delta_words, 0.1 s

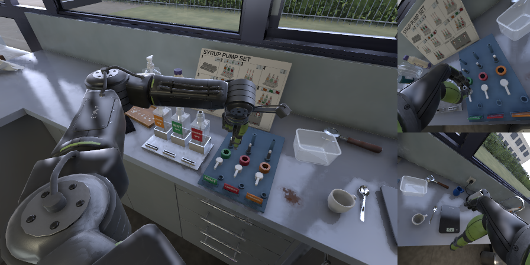R 490 208 209, 0 100 0, 74 0 67, 96, tips 15 -12 123, 21 106 124, 4 106 125, -13 107 122, -28 104 102. L 120 433 452, -5 99 -12, -22 -13 -97, 2, tips 16 -38 124, 24 -56 125, 6 -53 126, -10 -43 56, -22 -41 51. Base. Head 48 41. Camera 580, 0 66 76, 100 0 0

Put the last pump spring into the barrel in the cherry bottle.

R right 0 L left 32 up 23 away 39 tipnear 2 cw 5 close 2t500487495i498507498m499508496r500499500l501501501 B500500500
